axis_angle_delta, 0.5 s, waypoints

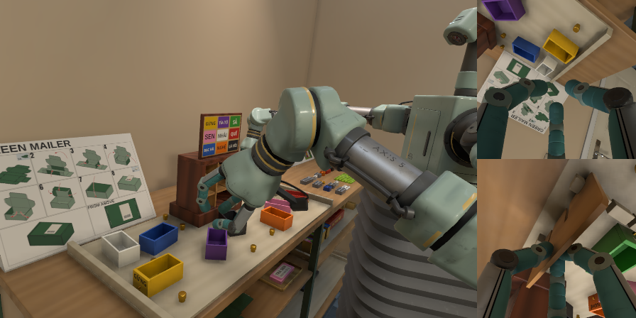R 631 -369 98, 10 24 -97, -93 38 0, 3, tips 0 -12 147, 6 5 147, -7 5 146. L 522 381 240, 55 -31 -77, -45 67 -59, 24, tips 0 20 147, 17 -10 147, -17 -10 147. Base. Camera 388 837 456, 22 -95 -24, -97 -24 9

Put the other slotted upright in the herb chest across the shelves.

right position: -0.3 -0.2 2.5; gripper: 0.4; thumb: 0.0 1.7 -0.9; index: -1.7 -1.1 -1.3; middle: 1.7 -1.1 -1.3
left position: 0.0 0.0 0.0; gripper: 2.3; thumb: 0.0 0.0 -0.1; middle: 0.0 0.0 0.0
base: 0.0 0.0 0.0
